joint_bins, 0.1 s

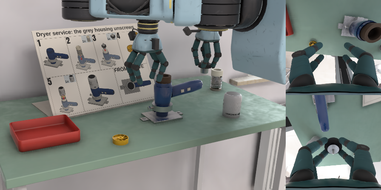R joints 97 39 -104 99 -86 79 -108, 481 -141 163, 1 0 -100, 98 -21 1, 25, tips 19 -21 130, 19 21 130, -19 21 130, -19 -22 131. L joints 89 44 -94 111 -93 86 -23, 432 139 162, 0 0 -100, 0 -100 0, 51, tips 18 34 131, 19 -34 131, -19 -34 131, -19 33 131. Torso joints 766. Base. Camera -477 777 477, 78 -54 -32, -56 -83 3

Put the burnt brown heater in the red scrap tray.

122 136 125 126 125 122 123 24 128 128 128 128 128 128 128 128 128 128 128 128 130 111 128 112 131 129 129 117 128 128 128 128 128 128 128 128 128 128 128 128 128 128 128 128
